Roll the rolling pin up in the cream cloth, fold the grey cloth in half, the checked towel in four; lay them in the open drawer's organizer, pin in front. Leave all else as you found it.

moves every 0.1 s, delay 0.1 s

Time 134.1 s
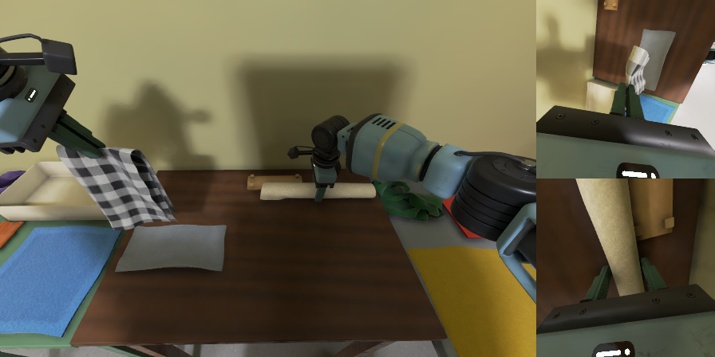C545 R541626363500600505500495600053e584556299 L433553321513593534500534406004e368530259 E500545

hold
R500500500500500500494
hold
R500500500500500500494
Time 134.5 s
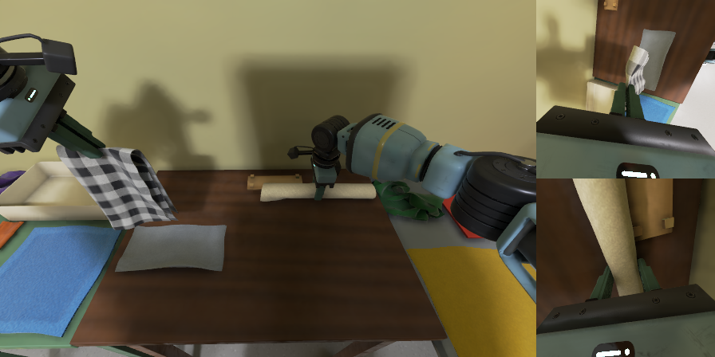C545 R541626363500600505500495600042e584556299 L433553321513593534500534406004e368530258 E500545

hold
R500500500500500500494
hold
R500497499
R500492498
R500483497501500500500 L500500500
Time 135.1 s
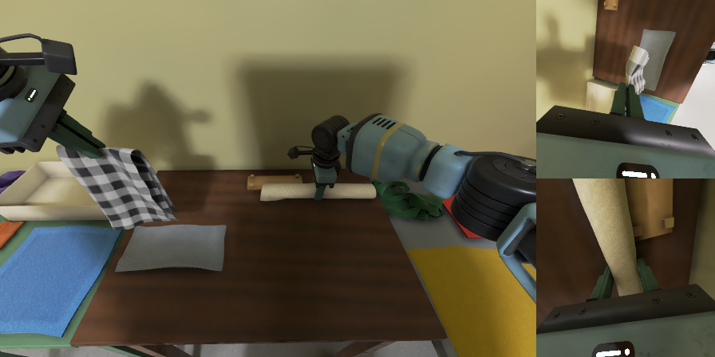C545 R541626363500600505500495600041e584556299 L433553321513593534500534406004e368530258 E500545

R499473495502500500500
R498467494506501499500
R494468493512502499500e521479495
R491472493518503498500e521479494
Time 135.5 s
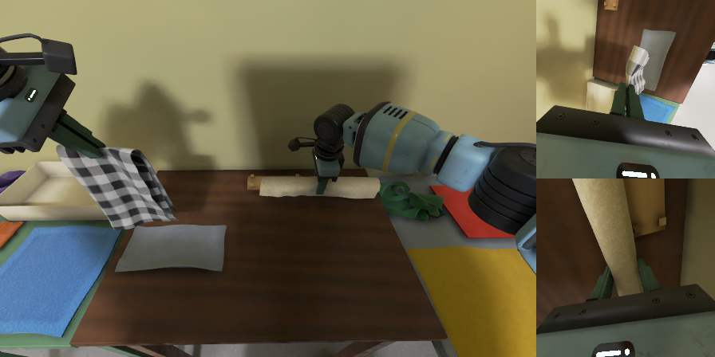C545 R540616361501600509501491600041e589551298 L433553321513593534500534406004e368530258 E500545

R489475493523503497500
R487477493527503497500
R486478494528504497500
R486480495528504497500
